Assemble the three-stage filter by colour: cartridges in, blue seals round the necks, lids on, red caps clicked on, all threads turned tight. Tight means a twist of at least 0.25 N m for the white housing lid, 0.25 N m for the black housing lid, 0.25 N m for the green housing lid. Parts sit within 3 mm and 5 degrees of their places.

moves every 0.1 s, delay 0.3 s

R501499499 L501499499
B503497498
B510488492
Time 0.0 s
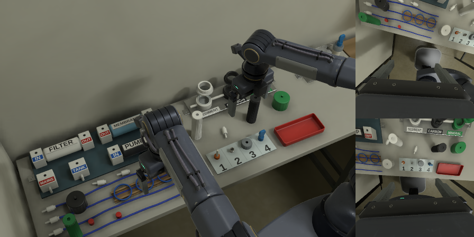C553 R548758455500600500583500556110e611687410 L489750390500600500583500555110e522689319

B521477483
R503501504 L503500504 B530466476
B536458471
B540454468
B539455468
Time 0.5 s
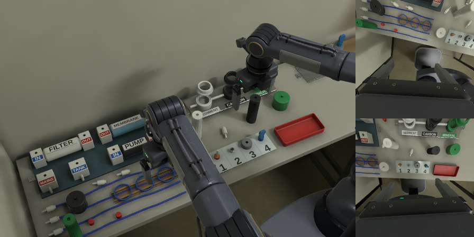C553 R555758467500600500585500552110e616687420 L494750405500600500585500552110e523689333

B536458470
B531464474
B522475482
B513486489
hold
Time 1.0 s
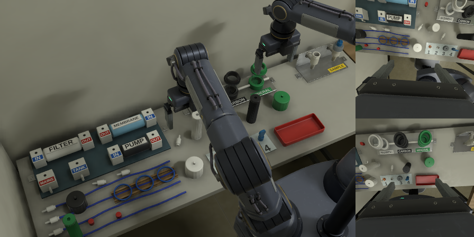C553 R578758501500600500591500542110e632687445 L509750446500600500591500542110e530689368

hold
hold
hold
hold
hold
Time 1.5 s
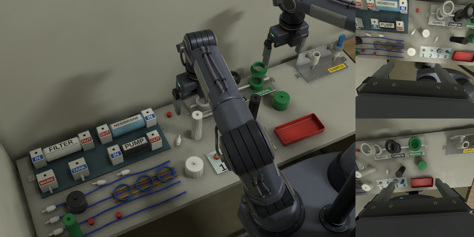C553 R579758503500600500591500541110e634687449 L511750449500600500591500541110e532689374

hold
R501499499 L501498499
R501494499e500495500 L501494499e500495501
R501486500e499486500 L501486500e500486501
R501477499e500479500 L501478499e500479500
R501473499e500477500 L502473499e500477500
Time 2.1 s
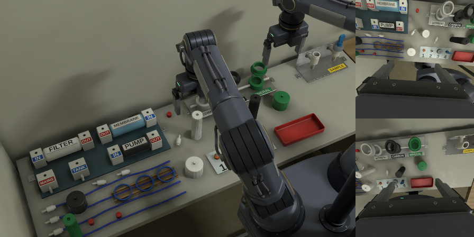C553 R580758504500600500591500541110e634686449 L511750449500600500591500541110e532688374

R501472499e500477500 L501472499e500477500
R501476500e500478500 L501475500e499478501
R501478500e500478501 L501477500e499478501
R501481499e499478501 L501480500e500478501
R501486499e499480500 L501486499e500480501
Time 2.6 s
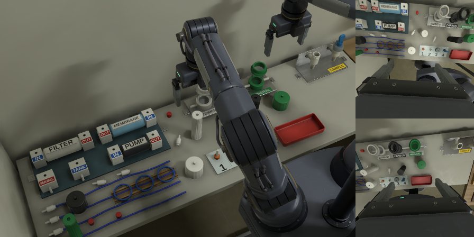C553 R580746504500600500591500541110e634675449 L511738449500600500591500541110e532677374

hold
hold
hold
hold
hold
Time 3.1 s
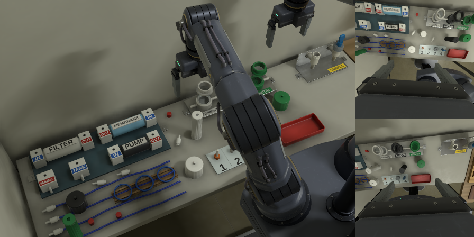C553 R579740504500600500591500541110e634668449 L511732449500600500591500541110e531670374

R497512496500500500460 L491506491500500500460
R492527492500500500460 L479513482500500500460
R486543488500500500460 L465521473500500500460
R483552486 L458526467500500500460
R482558486 L454529464500500501466
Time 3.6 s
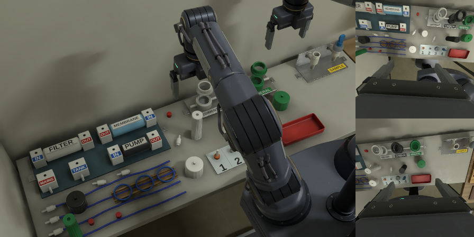C553 R578745502500600500591500541110e632668449 L507734446500600500591500541106e532670373

R481559485500500501460 L453529463
R482559485500500501473 L452529463
R483556485 L451530462
R486545488 L451530462
R490531492e477512501 L453529463
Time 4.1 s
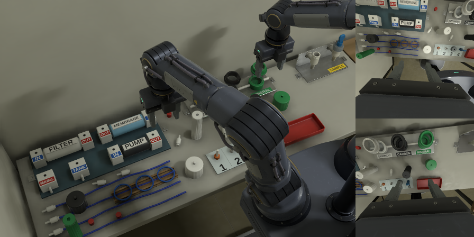C553 R567777495500600500591500541058e618673452 L480751427500600500591500541058e533670373

R495518495e485508499 L454530463
R499509497e492504500 L452530463
R500502499e498501501 L453529464
Re499501501 L452529464
L452531463
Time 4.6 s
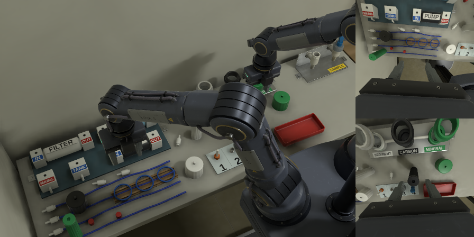C553 R563789492500600500591500541058e608679453 L455767408500600500591500541058e523672385

L451530463
L454529465
L456528467
L466523474
L475517481
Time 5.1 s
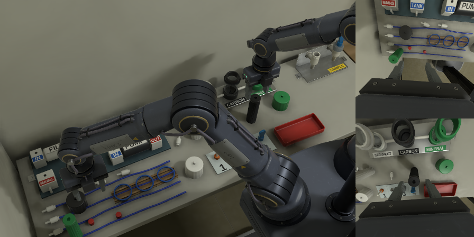C553 R563790492500600500591500541058e608679454 L432781391500600500591500541058e502685394

L487509491
L494505496
hold
L500500500
L501499500
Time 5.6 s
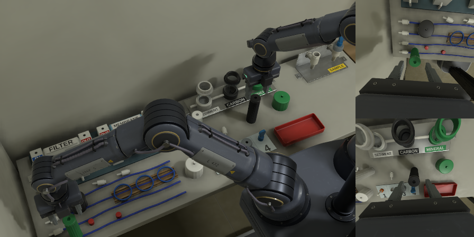C553 R563790492500600500591500541058e608679454 L420789383500600500591500541058e491696392

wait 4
R503499499 L503498500
hold
L502498499
hold
hold
R501510498
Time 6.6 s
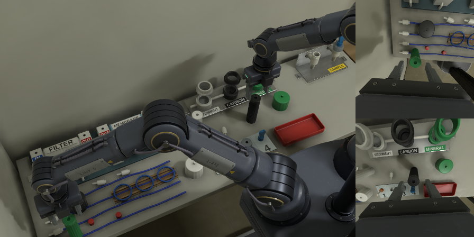C553 R563789492500600500591500541058e608678453 L421790383500600500591500541058e491696393

R500520497
R500524497
R500520498
R501512499
R501504499
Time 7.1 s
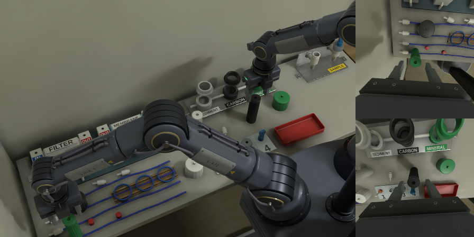C553 R563795491500600500591500541058e605681455 L420789383500600500591500541058e491696392

hold
R501499500500500500460
R501499500500500500460
R501499500500500500460
R501499499500500500460
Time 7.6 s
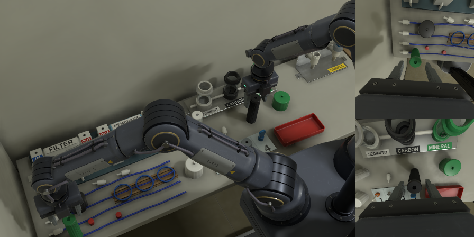C553 R563799491500600500591500541058e603683456 L420789383500600500591500541058e491696392

R501499499500500500462
hold
hold
hold
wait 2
R501487500
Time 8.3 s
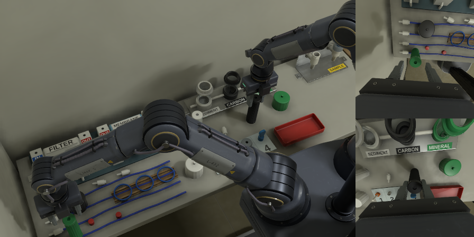C553 R562799490500600500591500541035e603683456 L420789383500600500591500541058e491696392

R501473500
R501457500
R501450500
R498444505
R493447513
R484458527
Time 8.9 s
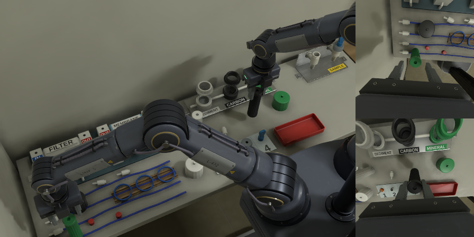C553 R562784491500600500591500541035e610677452 L420789383500600500591500541058e491696392

R477472540
R473487546
R475495543
R480499534
R485499526 L502498499
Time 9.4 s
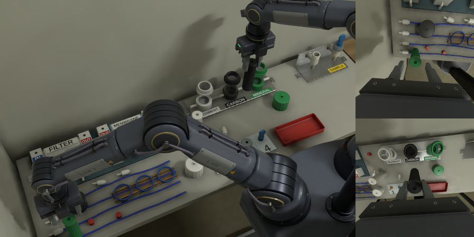C553 R553766506500600499591500541035e608680457 L420790383500600500591500541058e491696392

R491499515
R496499508
hold
R500499501
R501499500
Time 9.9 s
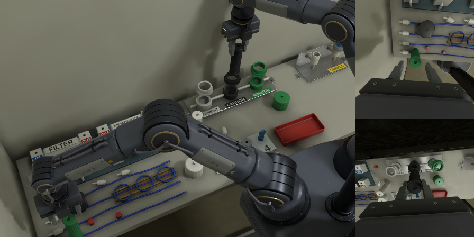C553 R546766518500600499591500541035e602688466 L420789383500600500591500541058e491696392

hold
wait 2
R501509499
R501519500
R501526500
R501528500e491509501
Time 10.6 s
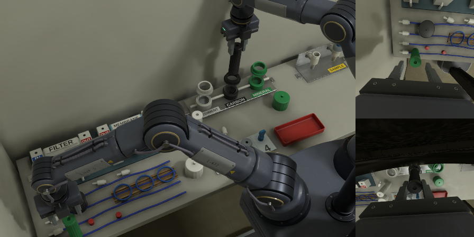C553 R546766518500600500591500541035e601689466 L420789383500600500591500541058e491696392

R502536499
R502542499
R502542499
R501535500
R501520500
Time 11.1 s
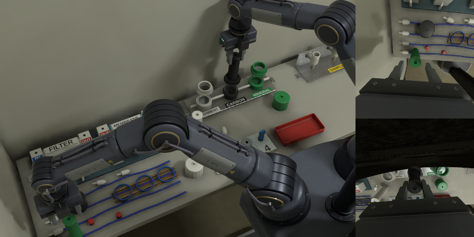C553 R546781518500600500591500541035e597694468 L420789383500600500591500541058e491696392

R502510499
hold
R501500499
hold
hold
